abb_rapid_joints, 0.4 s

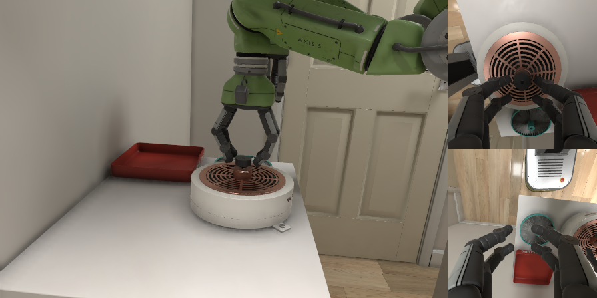R joints 15 -37 65 89 109 161 4, 369 -272 178, 0 0 -100, 0 100 0, 30, tips 18 -23 147, 18 23 147, -18 23 147, -18 -23 147. L joints -33 -1 39 66 132 132 -32, 445 -38 98, 0 0 -100, 96 -28 0, 37, tips 18 26 146, 18 -26 146, -18 -26 146, -18 26 147. Torso joints 802. Base. Camera 515 586 298, -5 -96 -29, -100 3 5
T_ROB_R: MoveAbsJ [14.5,-37.1,65.1,89.2,108.6,161.0,4.1], vmax, fine, tool0;
T_ROB_R: g_MoveTo 29.9;
T_ROB_R: Set_thumb [18.4,-23.1,146.9];
T_ROB_R: Set_index [18.4,22.8,146.6];
T_ROB_R: Set_middle [-18.4,22.8,146.6];
T_ROB_R: Set_ring [-18.4,-22.8,146.6];
T_ROB_L: MoveAbsJ [-32.9,-0.9,38.8,66.3,131.8,131.7,-31.5], vmax, fine, tool0;
T_ROB_L: g_MoveTo 36.9;
T_ROB_L: Set_thumb [18.3,26.4,146.5];
T_ROB_L: Set_index [18.4,-26.5,146.3];
T_ROB_L: Set_middle [-18.4,-26.2,146.2];
T_ROB_L: Set_ring [-18.4,26.0,146.6];
Set_torso [802.3];
Set_base [0.0,0.0,0.0];

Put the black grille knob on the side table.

T_ROB_R: g_MoveTo 29.7;
T_ROB_R: Set_index [18.4,23.1,146.7];
T_ROB_R: Set_middle [-18.4,23.1,146.7];
T_ROB_R: Set_ring [-18.4,-23.1,146.7];
T_ROB_L: MoveAbsJ [-32.5,-7.8,47.5,63.4,133.3,129.7,-82.9], vmax, fine, tool0;
T_ROB_L: g_MoveTo 37.1;
T_ROB_L: Set_index [18.4,-26.6,146.3];
T_ROB_L: Set_middle [-18.4,-26.6,145.9];
T_ROB_L: Set_ring [-18.4,25.7,146.7];
Set_base [0.2,-0.1,0.0];
